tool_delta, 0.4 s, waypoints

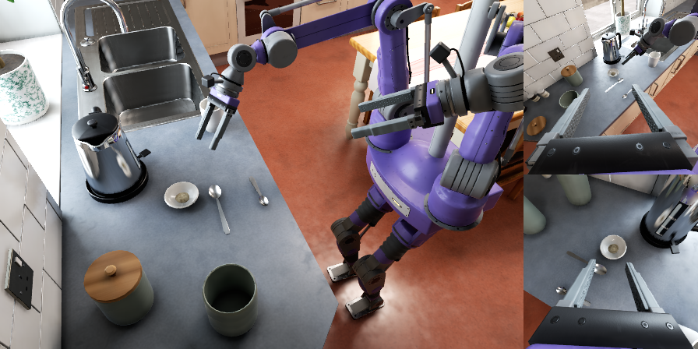R -156 673 760, -43 77 -48, -67 9 74, 56. L 188 439 554, -83 50 25, 33 7 94, 80. Camera 839, 0 73 68, 100 1 0

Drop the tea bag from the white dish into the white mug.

R515506636498495486500 L500500500
